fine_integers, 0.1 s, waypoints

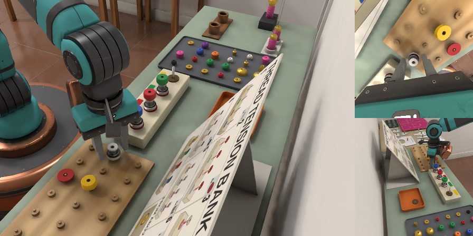R 681 9 35, 0 0 -100, -22 -97 0, 41. Camera 1079 -226 536, -50 54 -68, 72 70 2
68074,949,3518,-31194,3545,29,4106

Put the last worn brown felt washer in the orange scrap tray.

68029,1194,6038,-31192,3548,13,4206
